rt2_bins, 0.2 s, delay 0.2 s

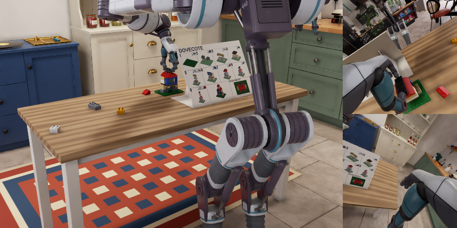R 406 -489 352, 0 0 -100, 100 0 0, 119, tips 21 -14 152, 30 130 154, 6 130 155. L 682 121 128, -1 3 -100, 93 36 0, 33, tips 24 -22 139, 24 -94 140, 9 -55 80. Base. Camera -1159 608 594, 90 -25 -35, -26 -97 0

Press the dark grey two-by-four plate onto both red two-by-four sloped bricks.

0 128 128 128 128 128 128 0 128 128 128 128 128 128 128 128 128 128 128 127 128 128 128 217 128 128 128 128 128 128 128 128 128 128 128 128
